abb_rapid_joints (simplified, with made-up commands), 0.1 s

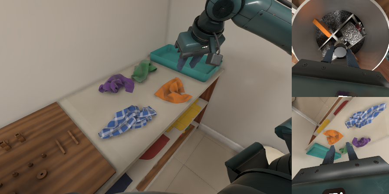R joints 97 77 -70 126 84 -100 -124, 407 -342 1212, 41 -13 -90, 19 98 -5, 36. L joints 105 99 -102 112 89 -93 157, 319 488 1069, 0 0 -100, -59 -81 0, 38. Torso joints 496. Base. Camera 104 -38 1432, 67 -34 -66, -46 -89 0
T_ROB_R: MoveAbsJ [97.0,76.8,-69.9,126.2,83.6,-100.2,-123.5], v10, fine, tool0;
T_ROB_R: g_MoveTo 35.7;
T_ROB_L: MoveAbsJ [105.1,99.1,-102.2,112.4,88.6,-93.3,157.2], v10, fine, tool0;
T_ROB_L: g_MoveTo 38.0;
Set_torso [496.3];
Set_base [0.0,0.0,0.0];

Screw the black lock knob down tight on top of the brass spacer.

T_ROB_R: MoveAbsJ [97.0,76.8,-69.8,126.2,83.6,-100.2,-123.6], v10, fine, tool0;
T_ROB_L: MoveAbsJ [105.7,99.2,-102.6,112.6,88.6,-93.4,144.4], v30, fine, tool0;
T_ROB_L: g_MoveTo 28.0;
Set_base [-0.1,0.1,0.0];
